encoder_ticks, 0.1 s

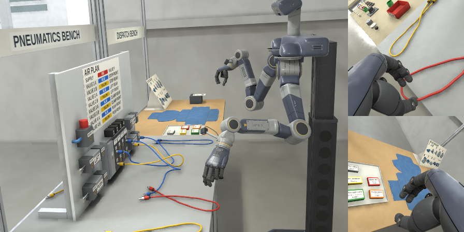R joints 31 34 10 121 -3 -106 -6, 412 -458 1151, 16 -13 -98, 77 -60 21, 27, tips 15 26 124, 24 68 126, 6 68 125, -10 40 66, -21 39 59. L joints 88 38 -65 82 9 -67 54, 426 590 929, 14 -2 -99, -33 -94 -3, 28, tips 16 -25 125, 24 -68 125, 6 -68 125, -10 -40 66, -22 -40 59. Torso joints 691. Base. Camera 324 2021 1557, 16 -96 -24, -99 -15 -5
2400,2436,2160,3427,2015,845,1984,27,15,26,124,24,68,126,6,68,125,-10,40,66,-21,39,59,3050,2479,1306,2982,2153,1280,2663,28,16,-25,125,24,-68,125,6,-68,125,-10,-40,66,-22,-40,59,691,0,0,2048

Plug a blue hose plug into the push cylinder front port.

2400,2436,2160,3426,2014,845,1984,27,15,26,124,24,68,126,6,68,125,-10,40,66,-21,39,59,3026,2475,1308,2953,2140,1300,2681,23,16,-32,123,23,-67,125,6,-65,125,-10,-40,65,-21,-40,58,691,0,0,2048
